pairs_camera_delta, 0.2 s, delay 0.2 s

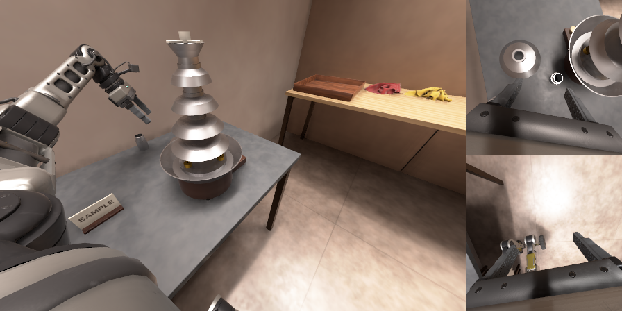R 446 138 168, 0 79 62, 85 32 -41, 110. L -327 -153 590, 44 59 68, 38 56 -74, 85. Base. Head 31 38. Camera 466, 0 -79 -61

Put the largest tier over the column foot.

R: position x=-1 y=+0 z=+0 rotation rx=-0.1 ry=+0.0 rz=-0.1 | L: position x=-1 y=+0 z=-1 rotation rx=+0.2 ry=+0.0 rz=-0.1 | base forward=+24 left=-1 turn_left=-6.5
